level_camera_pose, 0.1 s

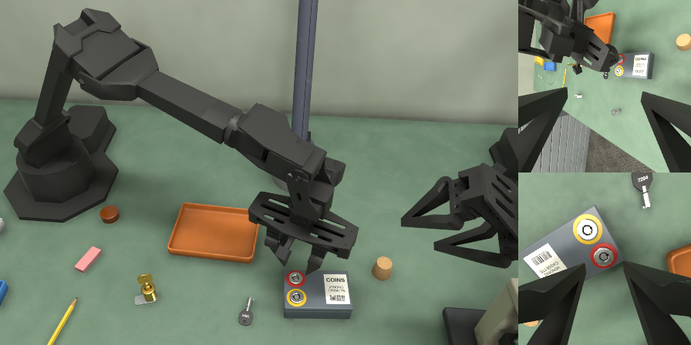R 57 579 395, 0 100 1, -89 0 46, 34. L 191 410 316, -66 70 28, 73 68 1, 66. Camera 654, 0 70 71, 100 0 0
R514645349500600501411500546034 L548602329434570528573568501066

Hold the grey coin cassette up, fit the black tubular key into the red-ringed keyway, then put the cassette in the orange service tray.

R514649349500600501411500546034
